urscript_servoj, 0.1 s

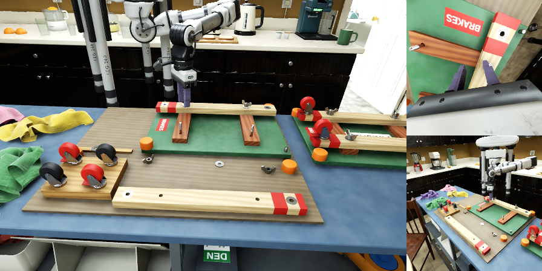R joints -66 101 90 134 82 82 28, 585 -8 900, -1 0 -100, -100 9 1, 39. Torso joints 618. Base. Camera 1288 -399 1263, -70 47 -54, 55 83 2
servoj([-1.1509, 1.7670, 1.5747, 2.3369, 1.4256, 1.4351, 0.4898])
rq_move(164)
set_torso([0.618])
set_base([0.000, 0.000, 0.0000])

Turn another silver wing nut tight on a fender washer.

servoj([-1.1955, 1.7727, 1.5724, 2.3820, 1.4260, 1.4258, 0.4024])
rq_move(163)
set_base([0.000, 0.000, 0.0001])
